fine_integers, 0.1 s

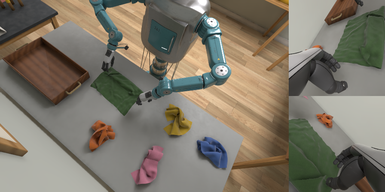R 476 -175 896, 5 1 -100, 99 12 5, 40, tips 15 19 124, 21 74 126, 4 75 125. L 522 175 888, -10 2 -99, -74 66 9, 40, tips 15 -20 124, 21 -74 125, 4 -75 126. Base. Camera 949 357 1792, -44 -20 -87, -60 79 12
47554,-17453,89641,20615,23342,636,4034,1509,1913,12415,2140,7400,12567,386,7494,12534,52206,17531,88786,12529,-27901,-888,3966,1524,-1981,12418,2119,-7433,12510,413,-7462,12551,0,0,0

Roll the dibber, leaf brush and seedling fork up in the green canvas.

46813,-15836,89656,19947,22997,1693,4086,1522,1889,12416,2136,7405,12565,364,7478,12569,52422,17707,88778,12146,-28712,-237,3986,1537,-1956,12420,2115,-7439,12508,426,-7494,12520,0,-12,0
